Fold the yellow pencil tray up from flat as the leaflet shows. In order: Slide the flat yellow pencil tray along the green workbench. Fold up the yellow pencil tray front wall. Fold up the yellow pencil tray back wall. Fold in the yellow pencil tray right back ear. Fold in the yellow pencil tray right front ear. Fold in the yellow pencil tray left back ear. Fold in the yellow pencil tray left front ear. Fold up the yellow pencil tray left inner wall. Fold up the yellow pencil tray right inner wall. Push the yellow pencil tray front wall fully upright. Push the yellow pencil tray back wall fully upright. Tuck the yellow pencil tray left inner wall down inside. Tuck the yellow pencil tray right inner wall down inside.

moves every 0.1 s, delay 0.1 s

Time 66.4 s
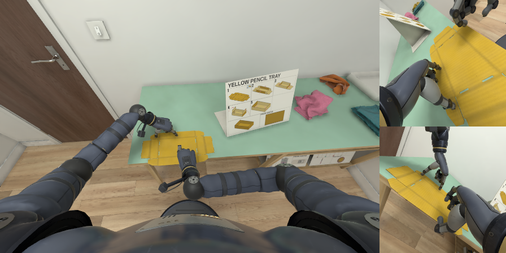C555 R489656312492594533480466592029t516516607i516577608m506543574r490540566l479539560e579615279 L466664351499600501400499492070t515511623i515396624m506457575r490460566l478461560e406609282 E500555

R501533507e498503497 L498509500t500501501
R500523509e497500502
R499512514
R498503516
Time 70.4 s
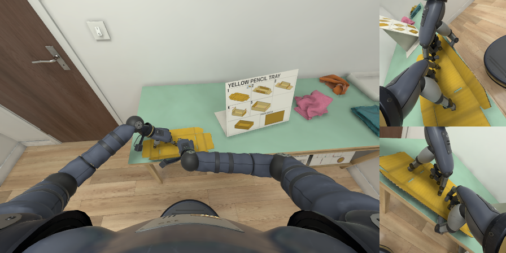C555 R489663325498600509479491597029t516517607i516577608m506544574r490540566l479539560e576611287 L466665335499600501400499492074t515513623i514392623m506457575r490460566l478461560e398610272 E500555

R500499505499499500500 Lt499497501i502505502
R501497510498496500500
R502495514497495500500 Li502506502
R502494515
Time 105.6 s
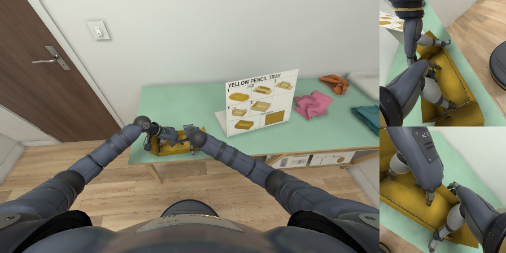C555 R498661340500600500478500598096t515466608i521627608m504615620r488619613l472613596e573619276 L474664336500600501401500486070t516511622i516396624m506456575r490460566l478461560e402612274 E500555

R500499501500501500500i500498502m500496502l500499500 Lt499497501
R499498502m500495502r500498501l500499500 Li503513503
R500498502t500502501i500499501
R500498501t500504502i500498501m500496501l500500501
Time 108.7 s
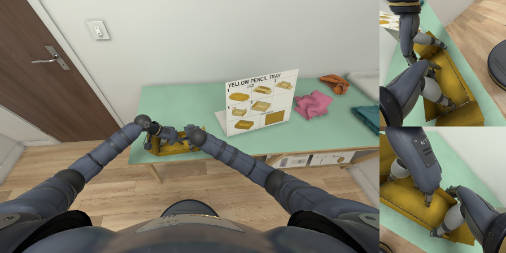C555 R497658340500600500479500598096t515487622i521610621m504608624r488611618l472605601e573619276 L475662336497600500401497486072t515512623i516395624m506456575r490460566l478461560e402611275 E500555

L482454495500500497500t500488500i499513500
L477460498500500493500t500489500i500512500
Rt499517502 L469473499501500491500t500486500i500513500
L460486497501500490500t500486500i500513500
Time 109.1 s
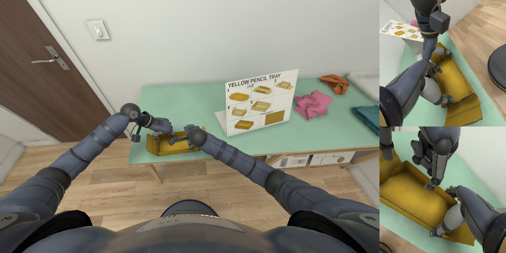C555 R497658340500600500479500598096t516487622i521610621m504608624r488611618l472605601e573619276 L468643335502600501401502486045t515494624i515411625m506456575r490460566l478461560e393605274 E500555

L454495495501500490500t500489500i500512500
Rt499515502i499486504 L452501494501500490500t501492499i501510499m500500499r500500499l500500499
L453504494501500490500t500503500i500501500r499500500l501500500
L454507494501499490500t500501500i500502500r499500500
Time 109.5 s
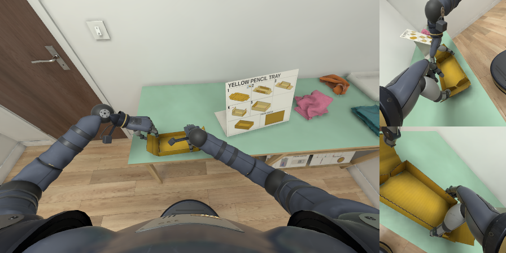C555 R498658340500600500479500598096t516487622i521610621m504608624r488611618l472605601e573619276 L450639333517598503402517487022t515479624i515427625m506456574r490460566l478461560e381599262 E500555

L463517495501499491500t501485497i502515497m500500498r500500498l500500499
L475529496501500491500t500499500i499500500m500500501r501500500l500501500
Rt498514501i500484504 L487525498501500493500t500502501i499496501
L496511500r500500501l500500501
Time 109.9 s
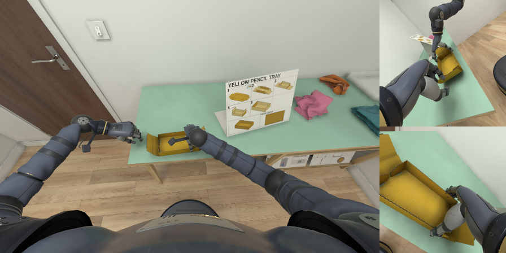C555 R498658340500600500479500598096t516488622i520610621m504609624r488611618l472605601e573619276 L434646331532595505406532486011t516472623i516435624m506457573r490460565l478461559e378599253 E500555

hold
hold
hold
hold
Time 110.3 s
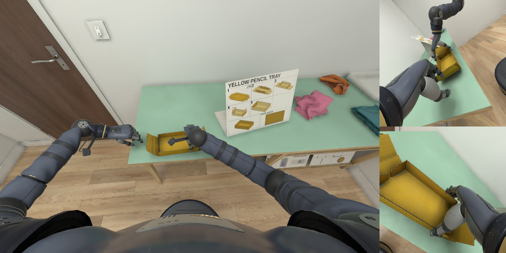C555 R497658340500600500479500598096t516488622i521610621m504609624r488611618l472605601e573619276 L433648330534594506407535486022t515479625i515428625m506456575r490460566l478461560e379600252 E500555

Ri500483505m501481502
L500500500
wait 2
L509504503499501503500
L521507506499501505500
L533502508499500504500
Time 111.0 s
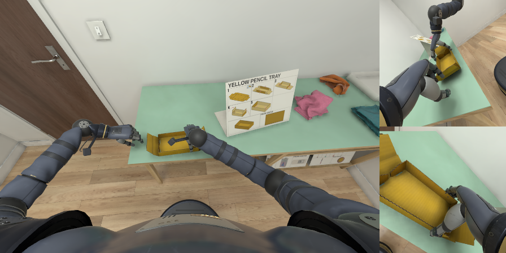C555 R498658340500600500480500598096t516488622i521610621m504609624r488611618l472605601e573619276 L434649331532595505406533487022t515479625i515428625m506456575r490460566l478461560e380601253 E500555

L539496507
L536498505501500497500
Ri500482505m500480502 L530503504501500494500
L522509503501500491500
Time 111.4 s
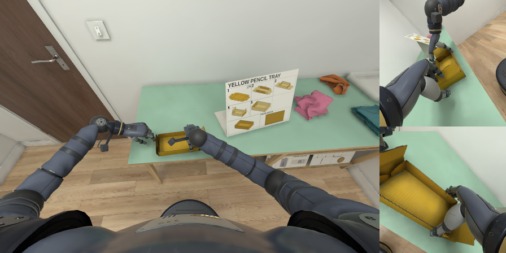C555 R497658340500600500480500598096t516488622i521610621m504609624r488611618l472605601e573619276 L449649333531595505406531487021t515479625i515428625m506456575r490460566l478461560e385605258 E500555

L515512503502500490500e512512500
L510513502501500496500
L507513501500500502500i500497500
L504512501499500506500
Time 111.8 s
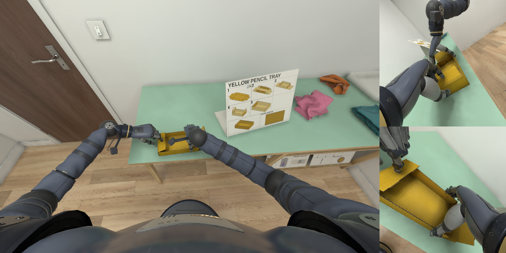C555 R498658340500600500480500598096t516488622i521610621m504608625r488611618l472605601e573619276 L457653334540591506410541488021t515479625i515429625m506456575r490460566l478461560e390609259 E500555

L502512501498500508500t500494499i500503500
L500511501499500508500t500493499
L499509501499500508500t500494500i500498501
L500506500498500512500t500497500i500497500
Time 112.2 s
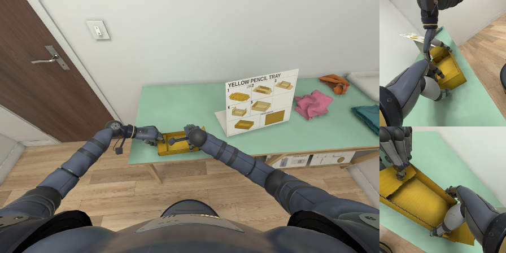C555 R497658340500600500480500598096t516488622i521610621m504608625r488611618l472605601e573619276 L458658334531595504406532487016t515474624i515430625m506456575r490460566l478461560e391609261 E500555

L502504500498500517500t500497500
L502503501498500518500t500496500
L501502501497500518500
L501502501497500518500t500497500i499500500
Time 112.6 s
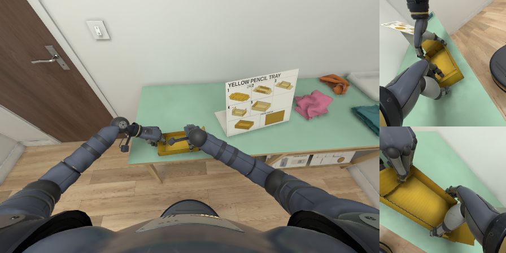C555 R497658340500600500480500598096t516488622i521610621m504608625r488611618l472605601e573619276 L458660334509600502401509486014t515470624i515426625m506456575r490460566l478461560e390607266 E500555

L502501501497500518500t500497500
L502501501498500516500t500497500
L501501501498500513500t499497500
L500501501499500509500t499497500
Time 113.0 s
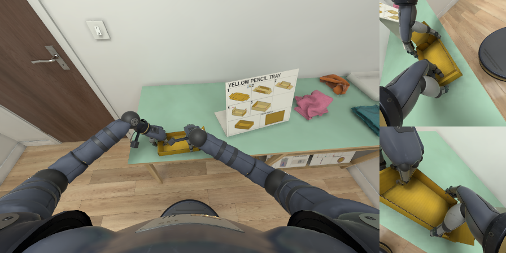C555 R497658340500600500480500598096t516488622i521610621m504608625r488611618l472605601e573619276 L457660334483598498402483486010t516466624i515426625m506456575r490460566l478461560e393605273 E500555

L500501501500500504500t500497500i501500500
L500501500500500501500t500497500
Lt500497500
Lt500497500
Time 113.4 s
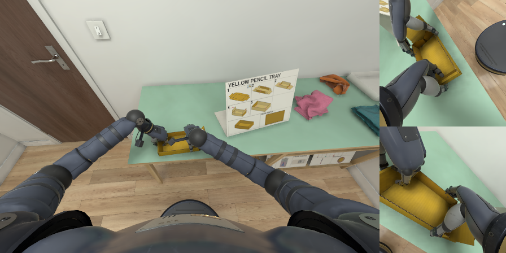C555 R497658340500600500480500598096t516488622i521610621m504608625r488611618l472605601e573619276 L457660334475597497404474486006t515462624i515425625m506456575r490460566l478461560e395605276 E500555

L499500500t500496500
Lt501494498i501507499m500500499l501500499
L499501500t502480491i502523495m500500497r500500498l501500498
L499501500500500499500t505468482i505536487r500500497l501500497
L500500500500500498500t505466479i504531487m500500497r500500497
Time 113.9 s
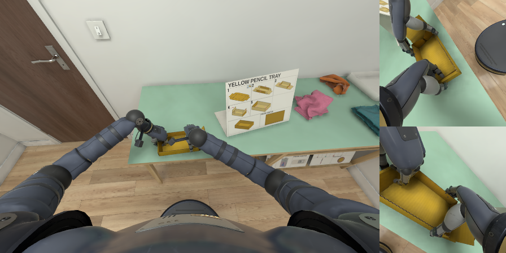C555 R497658340500600500480500598096t516488622i521610621m504608625r488611618l472605601e573619276 L456661334474597497404474486000t515457623i516432624m507456573r490460565l479461559e395605276 E500555

L501499500500500498500t505466479i505526488m500500497r500500497l501500497
L501499501500500498500t505466480m500500497r500500497
L501499500500500498500t504467480m500500497r500500497l500500498
L500499500501500497500m500500497r500500497l500500498
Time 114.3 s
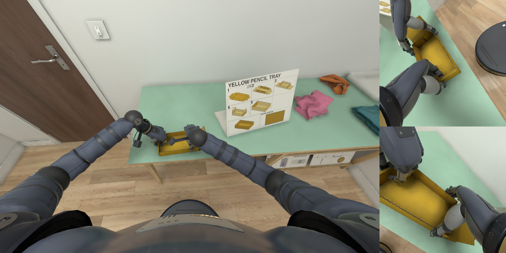C555 R498658340500600500480500598096t515487622i521610621m504608625r488611618l472605601e573619276 L456661334477597497404477486000t516454622i517439623m507456569r490460561l479461555e394605275 E500555

L500500501
L500500501500500498500m500500497r500499498l500499498
L501500501500500498500
L501500501500500498500
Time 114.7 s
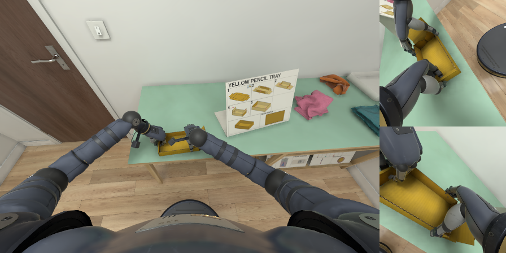C555 R498658340500600500480500598096t515487622i521610621m504608625r488611618l472605601e573619276 L456661334481598497403480486000t516453622i516438623m507456566r490460558l479461553e393605273 E500555

Lm500499498r499499499l500499499
hold
L501500500
Lr500499499l500499499
Rt499513502i500483504m501482502 L501500500500500499500t504471483i504524489
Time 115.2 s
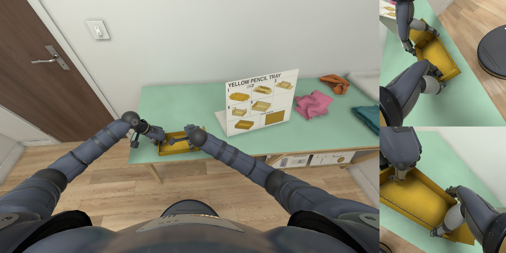C555 R498658340500600500480500598096t515487622i521610621m504608625r488611618l472605601e573619276 L456661334482598497403482486000t516453622i516438623m507455563r490459557l478459552e393605273 E500555

Rt500511502i500486504m501483502l500501500 L500500500501500494500t504476487i503519492r500499499
Rt500509501i500488503m501482502 L499501500502501488500t503479490i502516495r500499499
Rt500509501i500489503l500499500 L498503500502501485500t502482492i502513496
Rt500508501i500490503l500498501 L497505500502500484500t502484493i502511497
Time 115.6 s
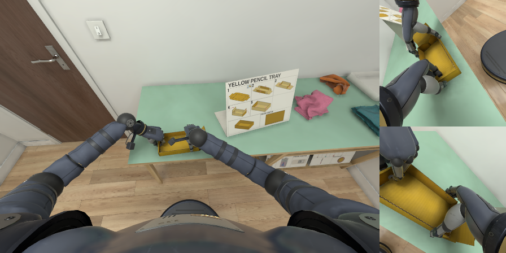C555 R498658340500600500480499598096t515487622i521610621m504608625r488611618l472605602e573619276 L456661334495600499401495487000t515453622i516438624m507455563r490457556l478458551e391605270 E500555

Rt500507501i500491503m500483502r500501500l499498501 L498507500502499490500t502485493i502510496
L499509500t502487494i502510497
Rm500484502 L500510500t502488495
Rt500505501i500494502m501488501l500502499 L501512500499500500500t501490496i501510497
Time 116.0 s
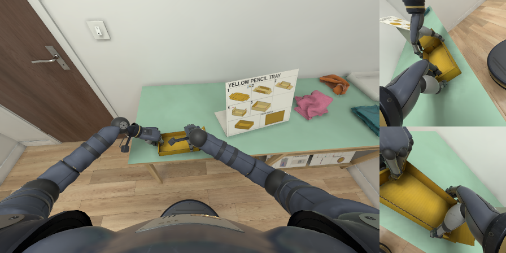C555 R498658340500600501480499598096t515486621i521610621m504608625r488612618l473599605e573619276 L455662335507600502401507486000t516452622i516436624m507455563r490457556l478458551e389606266 E500555

Rt500502501i500498501m500496501l500501499 L501513500
R499501500t500499500i500501500m500501500 L500513500
R499493500t500498499i500502499m500502499r500502498l500502499 L500513500
R499483501t500497498i500502498m500502498r500504497l499505497
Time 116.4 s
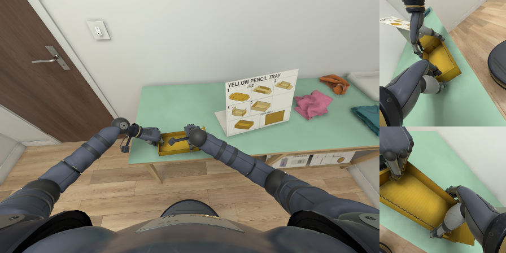C555 R498658340500600500480500598096t515485621i521612620m504610625r488612618l473598606e573619276 L456662335508600502401508486000t516453623i516437623m507455562r490457556l478458551e390607266 E500555

R499470502t499496497i500503497m500503497r500505497l499506497 Li501508498
R500464502t498494496i500507495m500508493r500505497l499512492
R500476502t498494497i500505497r500503499l500512492
R500493502t498496498i500502500m500505497
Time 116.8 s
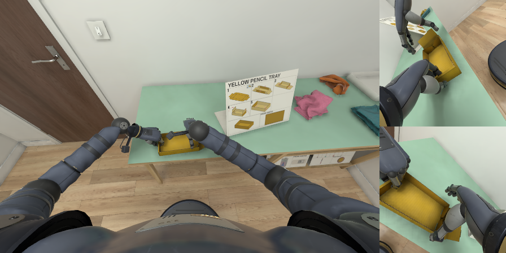C555 R497645340500600501480499598096t514479617i521617616m504616619r488618614l473607600e572618279 L456662335508600503401508486000t516454623i516437623m507455562r490457556l478458551e390607266 E500555

Rt502497499l500505496
Rl499504496
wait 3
R499502503
hold
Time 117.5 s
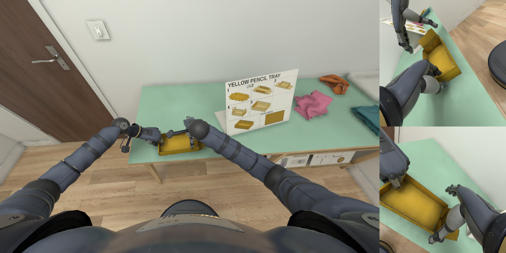C555 R498644340500600500480500598096t515475616i521618617m504619618r488619614l473613596e572617280 L456662335508600503401508486000t516454623i516437623m507455562r490457556l478458551e390607266 E500555

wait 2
Rm500499500
Rt500503502i499497502m500483503r499492502
Rt501507505i497492505m500446492r499457502l500481509
Rt501510506i495489506m501433470r501428478l504444505
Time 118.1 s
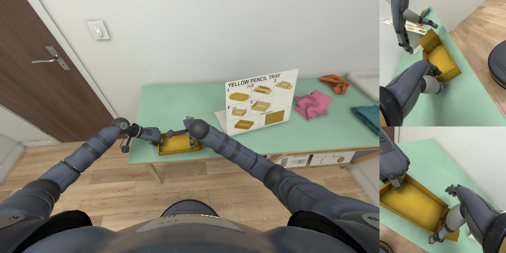C555 R497644340500600500480500598096t515476616i520617617m504614619r488617615l473613596e572617280 L456662335508600503401508486000t516454623i516437623m507455562r490457556l478458551e390607266 E500555

Rt500510505i496491505m502450457r503437453l506429478
Rm502479471r502468456l505452455
R500501502t499503501m501495488r501494475l502483462
Rm501499494l500499484
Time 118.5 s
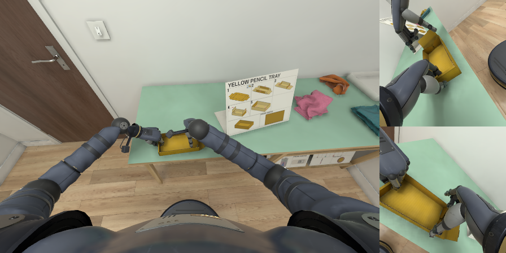C555 R497644340500600500480500598073t516487623i516606624m506545580r489540575l478540577e572617280 L456662335508600503401508486000t516454623i516437623m507455562r490457556l478458551e390607266 E500555

Rr500501497l500501496
R502497502500496501500t500508501i500492501r500500498l501501498
R505490503501489502500t500512501i500488501e519491504
R509487504502484503500t500513501i500489500
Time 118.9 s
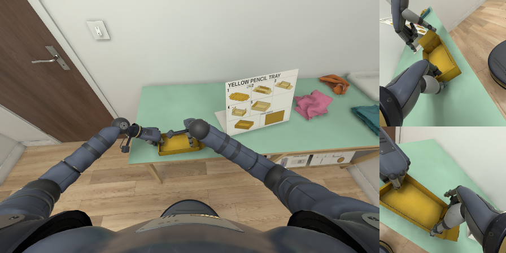C555 R498644340499600501477499597068t515490624i515601625m507544575r490540567l478539560e573617280 L456662335508600503401508486000t516453623i516437624m507455562r490457556l478458551e390607266 E500555

R512489504502482504500t500513500
R515492505502482504500t500513500i500492499
R517495505502483504500t500513500i500488500
R519498505502483504500t500512500i500488500
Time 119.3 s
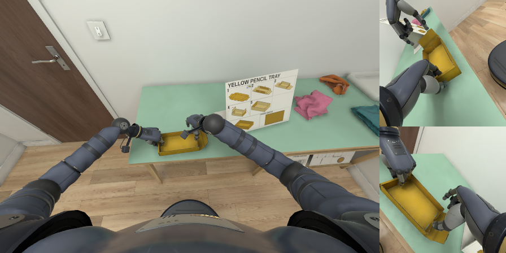C555 R502639341494600504453494588043t515507624i515588625m507544574r490540566l479539560e586612281 L456663335508600503401508486000t516453623i516437624m507455562r490457556l478458551e390607266 E500555

R519500504502482504500t500510500i500489500
R519501505502482504500t500507499i500491499m500500499r500500499l500500499
R519501505502483504500t500499500i500498500m499500500r501500500l500499500
R519502505502483504500t500501500i500497500r501500500
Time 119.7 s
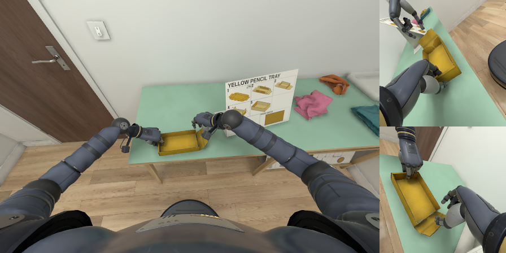C555 R510638343487599505431488572023t515521624i516573625m507544574r490540566l479539559e599605279 L456663335508600503401508486000t516453623i516437624m507455562r490457556l478458551e390607266 E500555

R519502505502482504500t501515497i502484496m500500498r500500498l500500498
R519502505502482504500t500502500i499500500m500499500r499500500l500501500
R519503505502483504500i499505501m500500501l500500501
R519503505502483504500
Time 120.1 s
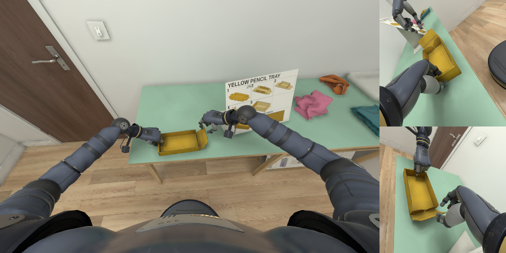C555 R519638344480598504416481550010t516528623i516563623m506544573r490540565l478539558e608597278 L456663335508600503401508486000t516453623i516437624m507455562r490457556l478458551e390607266 E500555

R518504505502482504500
R517506505502482504500
R517507504502482504500
R514510504502482504500
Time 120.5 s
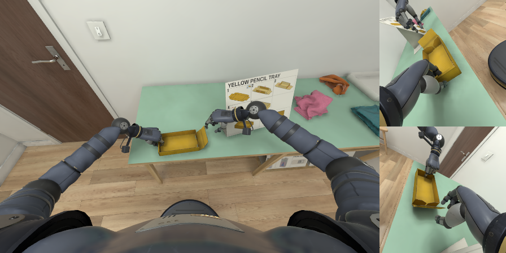C555 R527639345474596502407474526021t515522624i515572625m506544575r490540566l478539560e609595278 L456663335508600503401508486000t516453623i516437624m507455562r490457556l478458551e390607266 E500555

R510514504502482504500
R505517503502482503500
R502519503502482503500
R500515502502487502500
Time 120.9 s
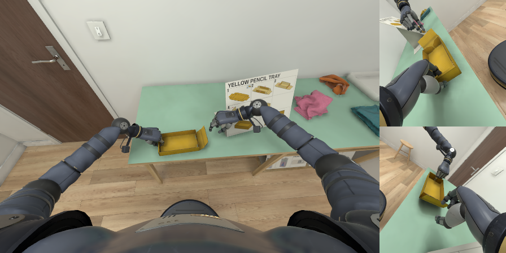C555 R532644346468595498405468499021t515522624i515572625m506544575r490540566l478539560e604598281 L456663335508600503401508486000t516453623i516437624m507455562r490457556l478458551e390607266 E500555

R499508502501494501500
hold
hold
R490505501500500497500
